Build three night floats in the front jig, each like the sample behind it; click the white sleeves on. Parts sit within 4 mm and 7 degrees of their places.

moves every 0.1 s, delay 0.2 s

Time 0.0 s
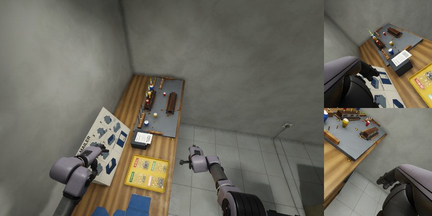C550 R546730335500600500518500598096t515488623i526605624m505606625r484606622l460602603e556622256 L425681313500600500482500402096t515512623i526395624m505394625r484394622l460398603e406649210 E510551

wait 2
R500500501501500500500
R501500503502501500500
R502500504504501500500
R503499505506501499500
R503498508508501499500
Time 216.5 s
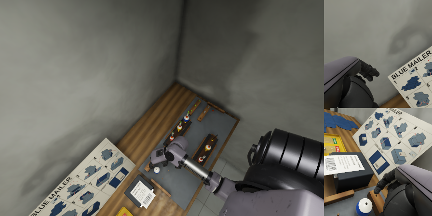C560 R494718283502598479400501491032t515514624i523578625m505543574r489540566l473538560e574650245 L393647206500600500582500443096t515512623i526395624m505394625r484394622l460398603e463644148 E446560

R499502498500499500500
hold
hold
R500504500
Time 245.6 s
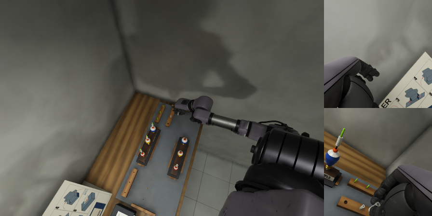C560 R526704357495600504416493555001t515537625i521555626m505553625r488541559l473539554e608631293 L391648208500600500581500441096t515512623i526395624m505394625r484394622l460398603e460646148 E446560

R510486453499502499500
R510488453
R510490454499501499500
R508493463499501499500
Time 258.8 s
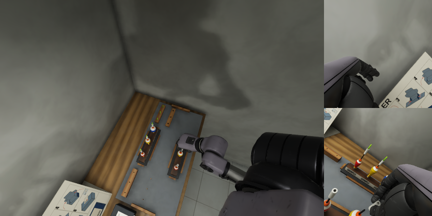C560 R527693300498600504410497544001t515539624i521557625m505553625r488542559l473539554e610632237 L391648208500600500581500441096t515512623i526395624m505394625r484394622l460398603e460646148 E446560

R495505499497500493500
R497506499497500494500
R498505500497500496500
R499505500498500497500
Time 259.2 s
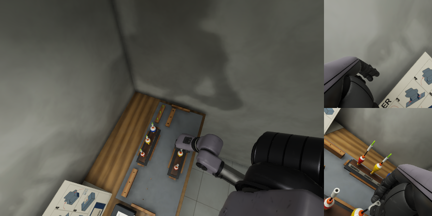C560 R526695300507600500410506544001t515539624i521557625m505553625r488542559l473539554e604636236 L391648208500600500581500441096t515512623i526395624m505394625r484394622l460398603e460646148 E446560

R499505500
R500505500500500499500
R501506500
R500507500
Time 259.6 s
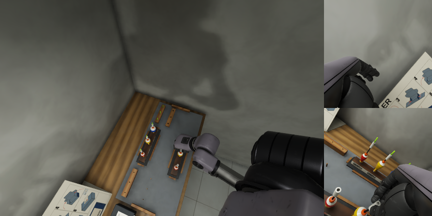C560 R525697300510599498411510544001t515539624i521557625m505553625r488542559l473539554e601638237 L391648208500600500581500441096t515512623i526395624m505394625r484394622l460398603e460646148 E446560

R500506500
R500505500
hold
R500501500
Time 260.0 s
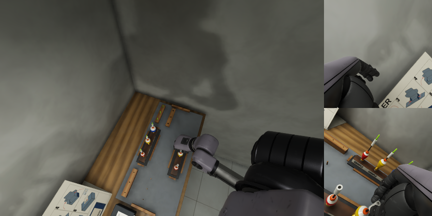C560 R525700300511599498411510544001t515539624i521557625m505553625r488542559l473539554e601639237 L391648208500600500581500441096t515512623i526395624m505394625r484394622l460398603e460646148 E446560

hold
hold
R501501500501500502500
R502501500501500504500
R502502500501500505500
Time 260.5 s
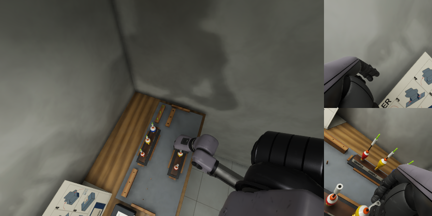C560 R525701300510599498411510544001t515539624i521557625m505553625r488542559l473539554e601638237 L391648208500600500581500441096t515512623i526395624m505394625r484394622l460398603e460646148 E446560

R502502501502500505500
R502502500502500505500
R502502500502500505500
R502502500501500505500
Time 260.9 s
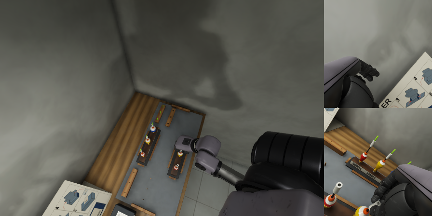C560 R526701300504600500410503544001t515539624i521557625m505553625r488542559l473539554e605636237 L391648208500600500581500441096t515512623i526395624m505394625r484394622l460398603e460646148 E446560

R502503500501500505500
R502503500501500505500
R502504500501500504500
R502504500501500503500
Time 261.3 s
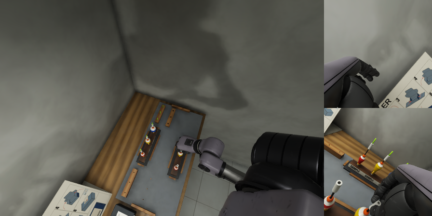C560 R526702300496600502410496544001t515539624i521557625m505553625r488542559l473539554e609633238 L391648208500600500581500441096t515512623i526395624m505394625r484394622l460398603e460646148 E446560

R501503499
hold
hold
R502507499t501508498i500495499m500497499
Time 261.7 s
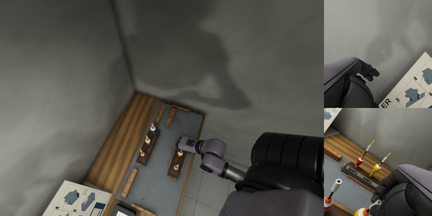C560 R527702301492600504411491544001t515539624i521557625m505553625r488542559l473539554e611632239 L391648208500600500581500441096t515512623i526395624m505394625r484394622l460398603e460646148 E446560

R504511498t502517494i499490497m500492497
R505512497t503527488i499485494m500488494r500500499l500501499
R505512497t503527487i498481492r500500498l500501498
Rt504524488i498480491m500493497r500501498
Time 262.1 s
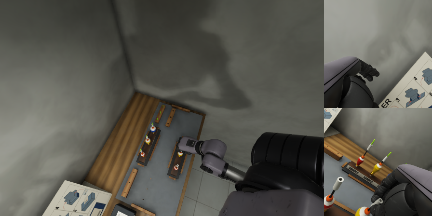C560 R527703300491600504411490544000t515542623i521558625m505550624r488542559l473539554e611632239 L391648208500600500581500441096t515512623i526395624m505394625r484394622l460398603e460646148 E446560

Rt505524488i499484494m500492496r500501498l500501498
R502507498
hold
Rt505525487i499486494m500492495r500500499
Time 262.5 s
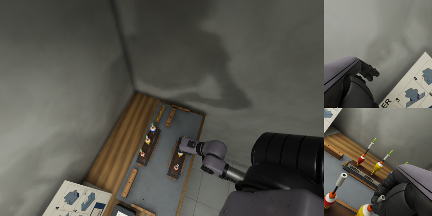C560 R528705300491599504411490544000t514545622i521555624m505546622r488543557l472540552e611631238 L391648208500600500581500441096t515512623i526395624m505394625r484394622l460398603e460646148 E446560

R502508499
R502509499t505526486i499485494m500491495
hold
R502508498
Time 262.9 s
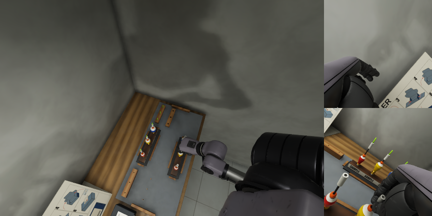C560 R528705300491599504411490544000t514546622i521555625m505546621r488543556l472540551e611631238 L391648208500600500581500441096t515512623i526395624m505394625r484394622l460398603e460646148 E446560

hold
hold
R502509498t505527485i499486493
R502510498i499485493m500490495
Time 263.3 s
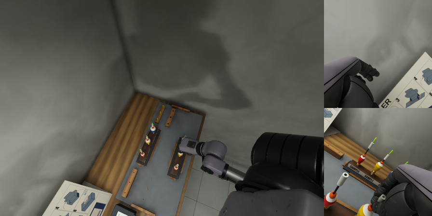C560 R528705300491599504411490544000t514546622i521554624m505546621r488543556l472540551e611632238 L391648208500600500581500441096t515512623i526395624m505394625r484394622l460398603e460646148 E446560

hold
hold
R502510498t506528484
R502511498t506529483m500490494
